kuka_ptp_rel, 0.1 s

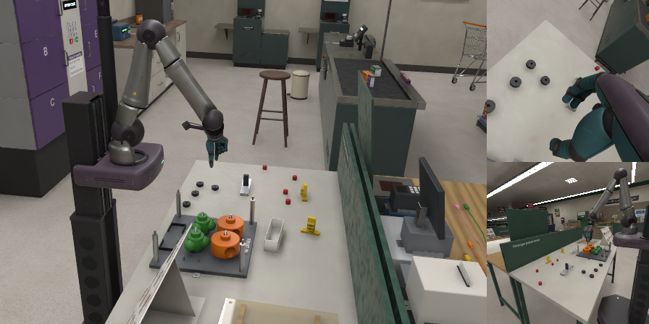R joints -22 16 -16 128 -122 -51 51, 342 151 231, 0 0 -100, -3 100 0, 54, tips 15 12 124, 23 81 125, 6 81 125, -10 40 66, -21 40 59. Torso joints 828. Base. Camera 647 -1486 964, -10 91 -40, 99 13 4

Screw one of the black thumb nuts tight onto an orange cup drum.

PTP_REL {A1 -2.89, A2 -2.17, A3 1.77, A4 1.36, A5 0.90, A6 2.89, A7 3.59}
GRIP(53.9)
